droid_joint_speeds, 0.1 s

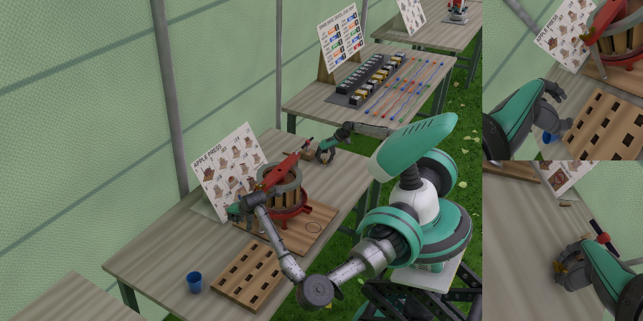R joints 83 68 -74 65 109 -52 -44, 626 -461 3, 0 0 -100, 86 50 0, 21, tips 15 31 123, 23 67 125, 6 66 125, -10 40 63, -21 39 57. L joints 74 71 -32 103 85 -81 1, 559 334 217, 0 0 -100, -91 42 0, 42, tips 15 -18 124, 24 -75 125, 6 -75 125, -10 -40 66, -21 -39 60. Torso joints 127. Base. Camera -153 1270 1309, 50 -65 -57, -81 -58 -4

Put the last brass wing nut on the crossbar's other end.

[0.00, 0.00, 0.00, 0.00, 0.00, 0.00, 0.00, 0.76, 0.006, 0.067, -0.014, -0.002, -0.019, -0.007, -0.004, -0.039, -0.010, 0.000, 0.000, 0.000, 0.000, 0.000, 0.000, 0.00, 0.00, 0.00, 0.00, 0.00, 0.00, 0.00, 0.57, 0.000, 0.000, 0.000, 0.000, 0.000, 0.000, 0.000, 0.000, 0.000, 0.000, 0.000, 0.000, 0.000, 0.000, 0.000, 0.000, 0.000, 0.000, 0.00]
